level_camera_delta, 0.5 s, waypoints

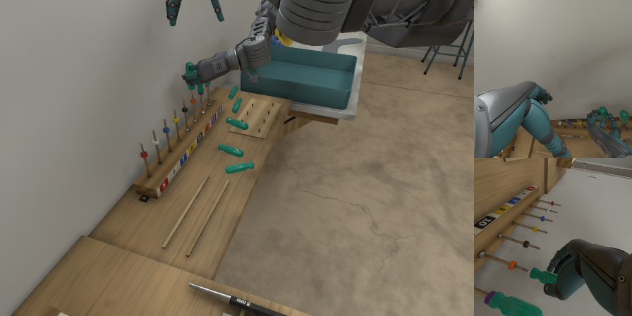R -144 454 928, -75 38 54, -59 -2 -80, 21, tips 16 26 124, 24 62 125, 7 62 125, -10 43 56. L -99 245 823, 0 100 0, 99 0 14, 96, tips 15 12 123, 21 -106 124, 4 -106 125, -13 -107 122. Base. Camera 667, 0 65 76, 100 0 0

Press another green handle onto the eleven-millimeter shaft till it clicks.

R500514500500500500485t501512497i499494498m500494498r500499501 L500500500 B500500500
